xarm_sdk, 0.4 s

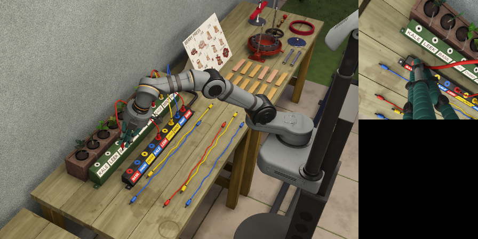R 630 415 230, 33 12 -94, 93 -23 29, 16. Base. Camera -121 1398 1417, 35 -67 -66, -87 -49 3
arm.set_servo_cartesian([629.8, 414.6, 229.9, 162.6, -10.6, 79.6])
arm.set_gripper_position(109)
base.move(0.0, 0.0, 0.0)

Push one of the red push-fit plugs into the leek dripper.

arm.set_servo_cartesian([705.7, 390.1, 209.9, 151.2, -2.0, 88.9])
arm.set_gripper_position(41)
